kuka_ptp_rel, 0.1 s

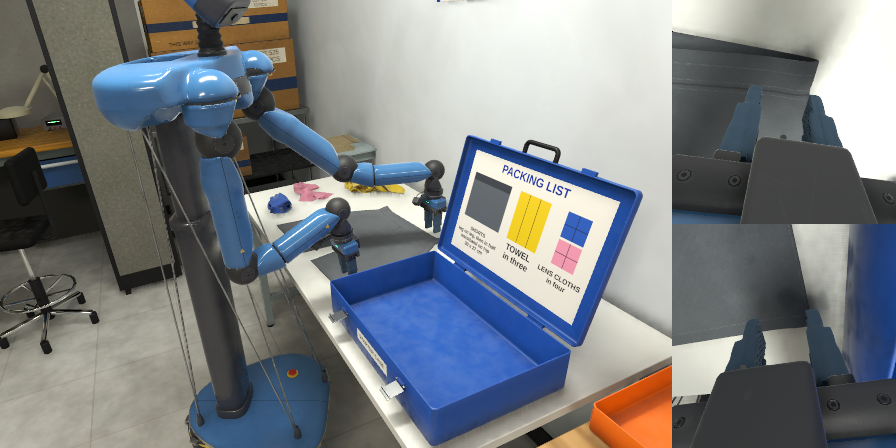R joints -31 -5 119 0 -107 0, 364 -43 74, 9 5 -99, 52 -85 0, 39. L joints 6 41 49 0 -91 25, 662 280 64, 0 0 -100, 52 -86 0, 39. Torso joints 705. Base. Camera 465 -1300 850, -9 90 -43, 100 7 -7

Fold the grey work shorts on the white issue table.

R: PTP_REL {A1 0.03, A2 0.21, A3 0.36, A4 0.00, A5 -0.57, A6 -0.03}
L: PTP_REL {A1 0.00, A2 0.03, A3 0.50, A4 0.00, A5 -0.53, A6 0.00}
SET_torso({t1 -8.3})
